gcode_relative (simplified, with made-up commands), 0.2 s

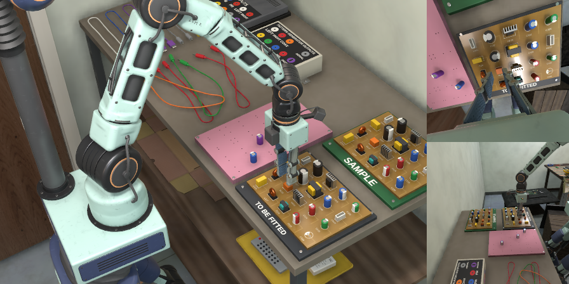R 441 -39 58, 0 0 -100, 8 -100 0, 27. Camera -176 -1094 1312, 28 68 -68, 89 -44 -7

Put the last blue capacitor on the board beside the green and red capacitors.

G91 G1 X-6.0 Y33.4 Z5.6
